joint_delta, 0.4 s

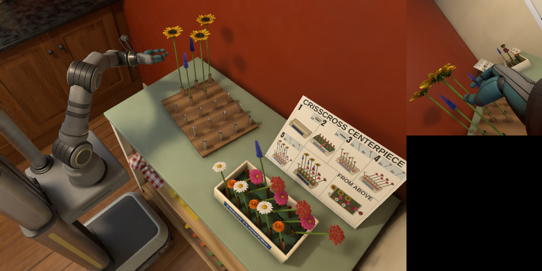R joints -16 33 27 96 73 -97 27, 571 125 275, 98 -19 -3, -18 -97 13, 11, tips 13 23 105, 13 56 105, 5 36 62. Torso joints 541. Base. Camera 44 -695 1017, 39 43 -81, 74 -68 -1

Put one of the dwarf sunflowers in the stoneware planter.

R504525489458485518485501t500500500i500501500 B500500500
